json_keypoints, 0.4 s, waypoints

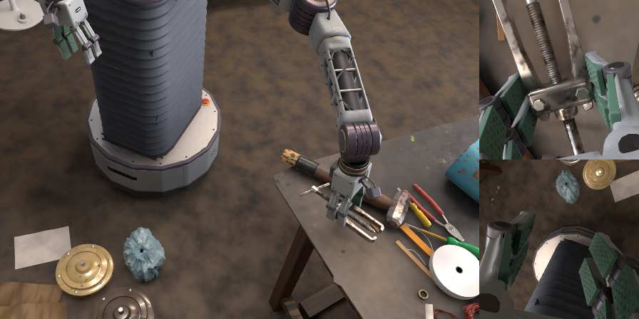R 499 106 250, 0 19 -98, 0 -98 -19, 60. L 516 844 65, 6 16 -99, 95 -32 1, 60. Camera 1217 746 996, -61 -16 -78, -38 92 10
{"right": {"points": [499.6, 83.6, 367.5, 499.2, 145.2, 257.1, 499.2, 66.9, 242.2]}, "left": {"points": [508.6, 824.7, 183.6, 554.1, 831.1, 65.8, 478.4, 856.4, 65.0]}}

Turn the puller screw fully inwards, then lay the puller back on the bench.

{"right": {"points": [485.7, 129.1, 335.4, 485.7, 222.5, 253.1, 485.8, 166.9, 216.8]}, "left": {"points": [500.4, 772.7, 253.0, 540.3, 779.6, 134.7, 472.7, 797.6, 133.7]}}
